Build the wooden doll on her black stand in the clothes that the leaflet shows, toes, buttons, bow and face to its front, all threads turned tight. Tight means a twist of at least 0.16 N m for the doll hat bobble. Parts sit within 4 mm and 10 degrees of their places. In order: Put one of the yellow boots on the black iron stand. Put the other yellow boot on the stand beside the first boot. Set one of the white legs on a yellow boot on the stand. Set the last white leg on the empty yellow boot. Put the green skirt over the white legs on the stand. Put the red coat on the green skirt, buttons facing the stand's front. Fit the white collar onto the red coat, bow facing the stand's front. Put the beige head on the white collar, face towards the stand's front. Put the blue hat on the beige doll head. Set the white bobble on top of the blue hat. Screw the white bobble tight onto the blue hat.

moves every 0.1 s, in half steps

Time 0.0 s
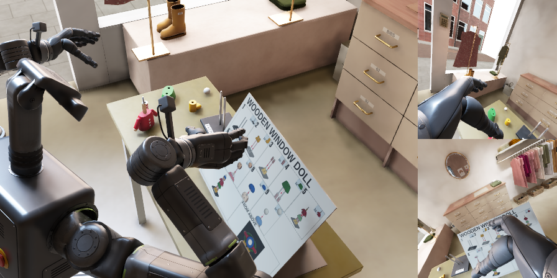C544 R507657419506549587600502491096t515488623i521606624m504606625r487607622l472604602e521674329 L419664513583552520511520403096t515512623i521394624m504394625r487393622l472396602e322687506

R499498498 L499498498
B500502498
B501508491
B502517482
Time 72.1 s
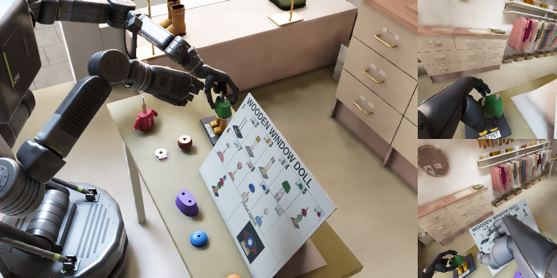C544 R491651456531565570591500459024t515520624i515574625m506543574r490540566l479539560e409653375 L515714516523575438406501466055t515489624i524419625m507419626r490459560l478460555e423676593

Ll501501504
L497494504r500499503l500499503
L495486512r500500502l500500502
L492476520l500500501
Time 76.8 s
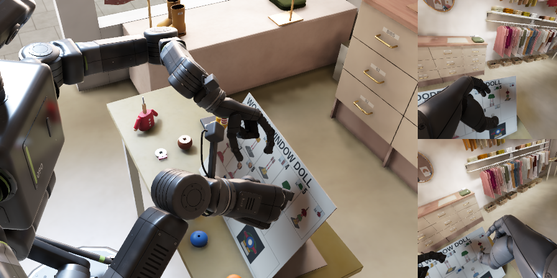C544 R533651372529565570592500461024t515520624i515574625m506543574r490540566l479539560e453653291 L530669413524575438407501464055t515489624i524419625m507418626r490460566l478461559e470657506

B520463501
B516470501
B511478501
B506487501
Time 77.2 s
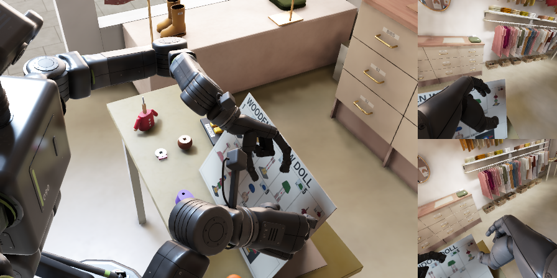C544 R539651361529565570592500461024t515520624i515574625m506543574r490540566l479539560e460653278 L536669402524575438407501464055t515489624i524419625m507418626r490460566l478461559e476657494

hold
hold
hold
hold
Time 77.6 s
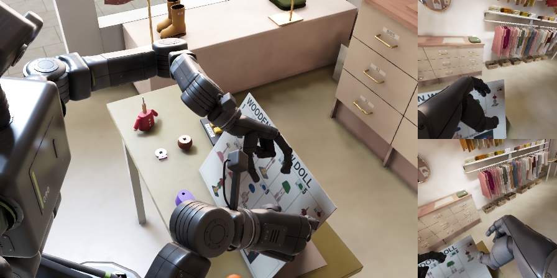C544 R540651360529565570592500462024t515520624i515574625m506543574r490540566l479539560e461653277 L537669401525575438407501464055t515489624i524419625m507418626r490460566l478461559e476657493

hold
hold
hold
hold
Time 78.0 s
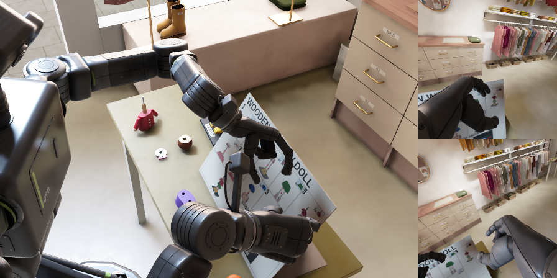C544 R540651359529565570592500462024t515520624i515574625m506543574r490540566l479539560e460653277 L537669400524575438407501464055t515489624i524419625m507418626r490460566l478461559e477657492

hold
Lt499501500i499497500m499502499
Lt499507501i497491501m498516492
Lt500515501i495483501m498533474
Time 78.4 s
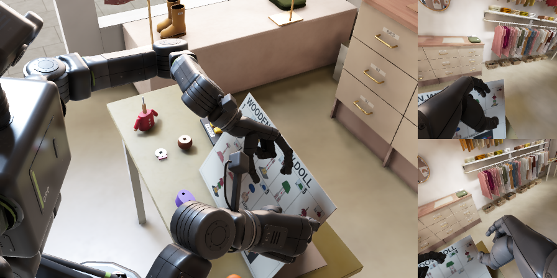C544 R540651359529565570592500462024t515520624i515574625m506543574r490540566l479539560e460653277 L537669400524575438407501464056t515491625i523415626m506423624r490460566l478461559e477657492

R498498501 Lt500520499i494483500m500534458
L498498501t501516497i498486497m499519463
Lt500509498m500506477
Li498495498m501501490
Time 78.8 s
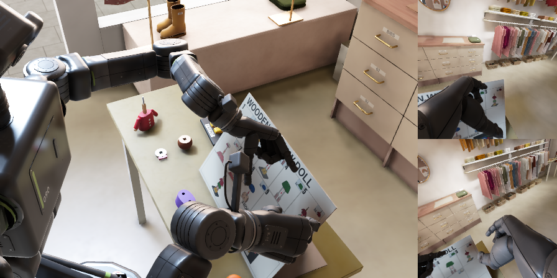C544 R540651359529565570592500462024t515520624i515574625m506543574r490540566l479539560e460654277 L537669400525575438407501464067t515510624i519399626m505456582r490460566l478461559e477657492

Li497495498m501501494
Lm501501497
L494500505t500496501i498504500
L485506519500502500500t500491501i499511500
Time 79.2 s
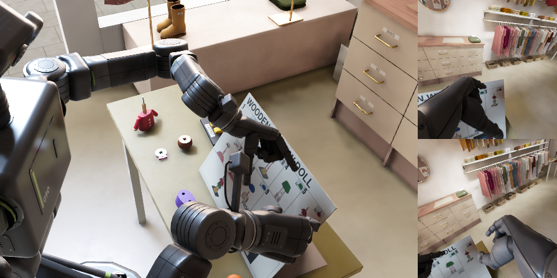C544 R540651359529565570592500462024t515520624i515574625m506543574r490540566l479539560e460654277 L537669400524575438407501464070t515512623i516397625m506457575r490460566l478461559e476657493

L472512537500506500500t500486501i499511500
L459520560503510501500t500487500i500507499
L445526576503514501500t500488500i500508500
L440530588503516501500t500494500i500505500
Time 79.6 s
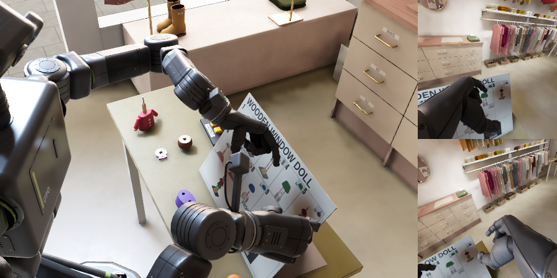C544 R540651359529565570592500462024t515520624i515574625m506543574r490540566l479539560e460654277 L529673411520576438405501469046t515495624i515411625m506457575r490460566l478461559e467659504

L438530589503518501500t500494500i500505500e401494590
L439530591504518503500t500495500i500504500
L440530592505520502500t500497500i500503500m500500499
L441526594504522500500t499500500i500501500
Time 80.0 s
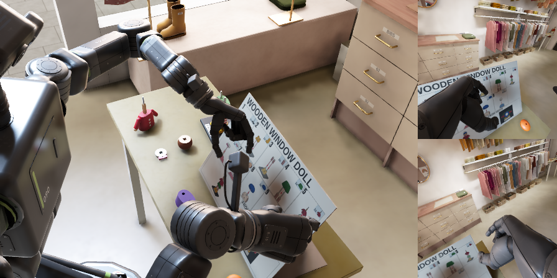C544 R540651359529565570592500462024t515520624i515574625m506543574r490540566l479539560e461654277 L517680429512577438402501482037t515489624i515417626m506457574r490460566l478461559e446657521

L443526598504524500500t500499500i500502500
L447526598505524502500t500494500i500506500m500500499r500500499l500500499
L450524598505524502500t501500500i500501500m500500501r500500501l501500500
L451522600505524502500t500501500
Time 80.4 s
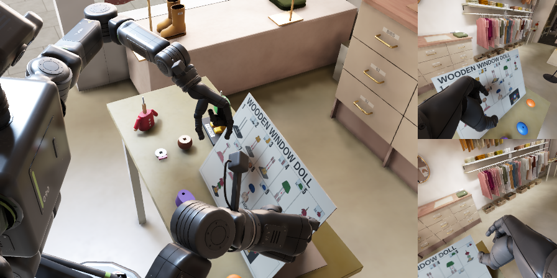C544 R540651360529565570592500462024t515520624i515574625m506543574r490540566l479539560e461654277 L506685449501579439400500498032t515486624i515421626m506457573r490460565l479461559e421650530

L453520601504524500500t500502500r500500501l500500501
L455520600506526499500
L455518600506526499500
L453518601506526499500
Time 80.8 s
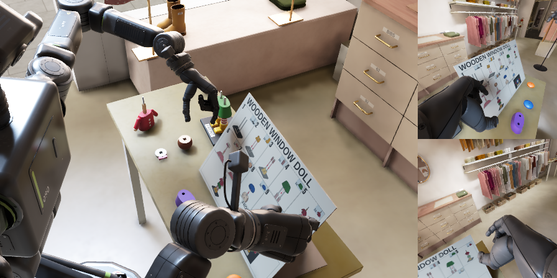C544 R540651360529565570592500462024t515520624i515574625m506543574r490540566l479539560e461654277 L497689468493581442401501512035t515488624i515419626m506457575r490460566l478461560e404643531

L453518599504526500500
L451520596504526500500e464494496
L450522594505526497500e471502497
L448522595505526497500
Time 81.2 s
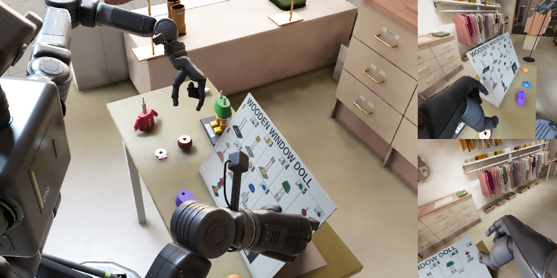C544 R540651360529565570592500462024t515520624i515574625m506543574r490540566l479539560e461654277 L487694488484583447404500529035t515488624i515419626m506457575r490460566l478461560e396641530

L445524594506526499500
L439530591506524499500
L437532587505522497500
L434536582504522498500
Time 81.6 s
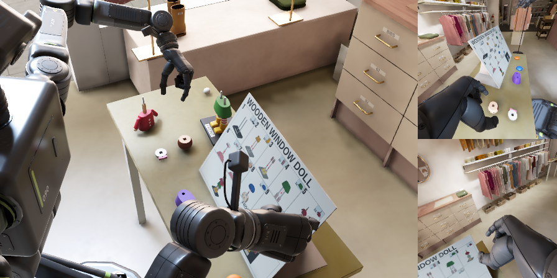C544 R540651360529565570592500462024t515520624i515574625m506543574r490540566l479539560e460653277 L476700508477585453411501545035t515488624i515419626m506457575r490460566l478461560e393640530

L433542575504520500500
L431552567504518500500
L433560553504518498500
L442564532504516498500
